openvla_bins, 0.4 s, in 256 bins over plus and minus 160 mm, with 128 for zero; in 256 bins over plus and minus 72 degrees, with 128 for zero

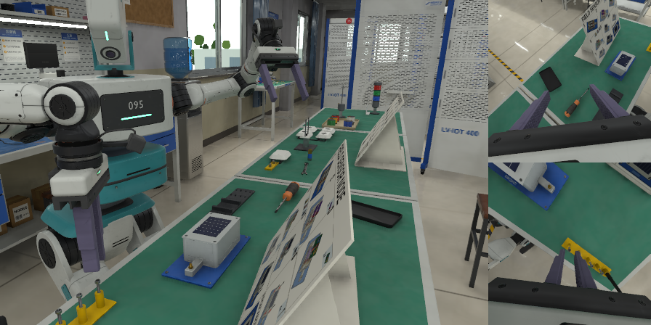R -250 161 594, 0 96 29, 12 29 -95, 22. L 133 -196 1045, 26 90 -34, -91 11 -39, 94. Base. Camera 427, 1 -96 -29

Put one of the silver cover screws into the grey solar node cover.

127 139 132 128 127 128 44 128 128 128 128 128 128 188 128 128 128
